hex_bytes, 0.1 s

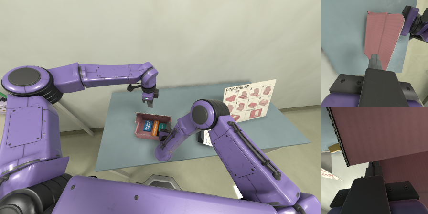R 58 640 353, 19 26 95, -98 -4 21, 6. L -56 474 385, 0 100 0, -15 0 -99, 0. Base. Camera 749, 0 79 62, 100 0 0

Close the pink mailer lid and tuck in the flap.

800800800800800800F608338518347FC8137E8FFF800800800
